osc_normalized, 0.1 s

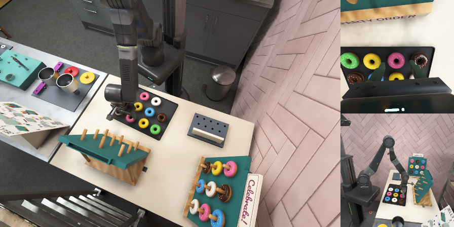R 450 139 62, 0 0 -100, 27 -96 0, 69. Base. Camera 597 552 888, -32 -26 -91, -60 80 -1

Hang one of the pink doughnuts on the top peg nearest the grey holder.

[0.001, 0.000, -0.002, 0.000, 0.000, 0.000, -0.25, 0.000, 0.000, 0.000]
